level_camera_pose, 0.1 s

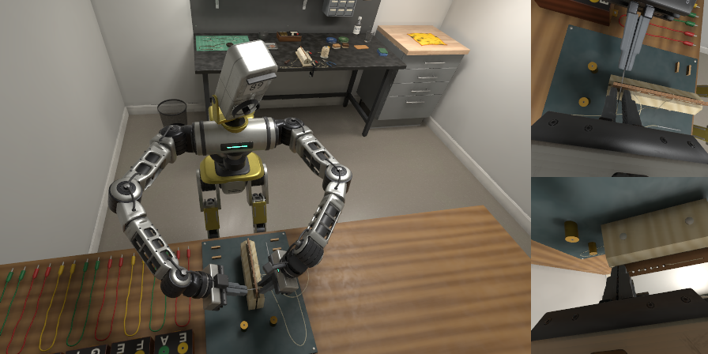R -12 852 350, 81 57 15, -19 1 98, 1. L 49 849 362, -52 85 -10, -19 0 98, 11. Base. Camera 1808, 5 72 69, 100 -7 0
R497713338581557515481501598001 L512712340448585490481500598011 B500500500

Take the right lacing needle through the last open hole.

R496713337580557515481501598000 L513713340433573487482500598011
